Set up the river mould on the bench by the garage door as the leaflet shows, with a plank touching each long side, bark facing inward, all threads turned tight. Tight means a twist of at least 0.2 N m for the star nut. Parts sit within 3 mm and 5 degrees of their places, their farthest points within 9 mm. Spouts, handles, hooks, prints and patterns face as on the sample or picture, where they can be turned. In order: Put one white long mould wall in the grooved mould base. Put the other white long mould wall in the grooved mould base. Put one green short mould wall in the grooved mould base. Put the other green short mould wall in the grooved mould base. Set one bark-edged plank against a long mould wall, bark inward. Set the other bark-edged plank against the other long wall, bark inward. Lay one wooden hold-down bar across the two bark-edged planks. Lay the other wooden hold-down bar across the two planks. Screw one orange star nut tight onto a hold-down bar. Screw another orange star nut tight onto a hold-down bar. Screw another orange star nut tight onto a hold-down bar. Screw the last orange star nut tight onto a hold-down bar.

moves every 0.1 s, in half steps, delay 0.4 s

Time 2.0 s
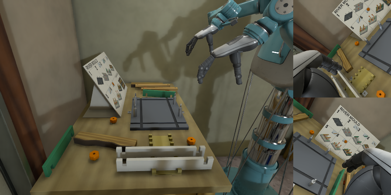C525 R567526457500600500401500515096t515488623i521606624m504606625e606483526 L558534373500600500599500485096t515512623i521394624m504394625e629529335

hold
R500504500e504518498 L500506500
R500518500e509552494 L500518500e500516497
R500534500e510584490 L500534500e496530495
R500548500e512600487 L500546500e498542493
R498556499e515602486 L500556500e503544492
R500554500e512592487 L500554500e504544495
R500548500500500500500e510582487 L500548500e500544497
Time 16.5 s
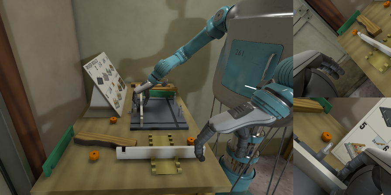C525 R494589440498600499400498496011t515532625i522558626m504558626e555536505 L542564327501600499599499489066t515494624i521413626m504413625e626551307

R500436500t500483500i500517500m500517500 L459528549500562500500t500492500i500506500m500505500
R500460500t500489500 L459526549500560500500t500498500i500504500m500504500e434492516
R499482502 L459526549502560501500t500497500i500502500m500502500e429490522
R500494500 L457526548502562501500t500497499i500504499e427484525
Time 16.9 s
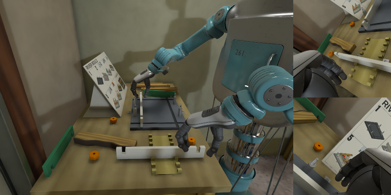C525 R493572440498600499400498496034t515522624i522571626m504571625e551531507 L533570337500600500585500447037t515480624i521428626m504428625e616549306

L457526548500562500500t501487497i500510498m500505499
L458526546500560500500t500498500i500502500m500501500
L461526543499556502500t500492499i500504499m500503499
L467522538500548503500t499506501i500494501m500498500
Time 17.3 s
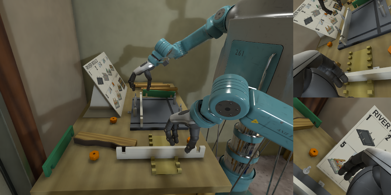C525 R493567440498600499400498496056t515511624i522582626m504583626e550529507 L524576347500600500553500415029t515475624i521432625m504432625e601546310

R500500500 L477516528500536500500
L484510518500524500500
L491506508t500502501
L496502502500504500500
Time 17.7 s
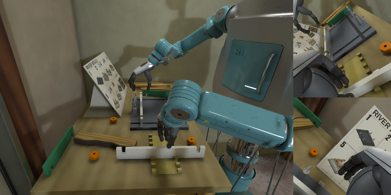C525 R494567440498600499400498496056t515511624i522582626m504583626e550529507 L516581357500600500516500401018t515469623i521437624m504434625e585541318

hold
hold
hold
L501512498
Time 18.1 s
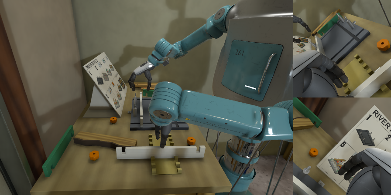C525 R494567440498600499400498496056t515511624i522582626m504583626e550529507 L514582359500600500504500400027t515474624i521432625m504432625e580538321

L503524500499498502500
L502538501
L502544501t500496500i500503500m500502500
L500540500t500494500i500505500m500504500
L500530500t500494500i500505500m500504500
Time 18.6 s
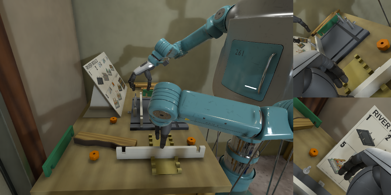C525 R494567440498600499400498496056t515511624i522582626m504583626e550529507 L514584359500600500504500400027t515474625i521432625m504432625e581538321

L500518500t500495500i500505500m500504500
Lt500495500i500505500m500504500
Lt500495500i500505500m500504500
Lt500495500i500505500m500504500
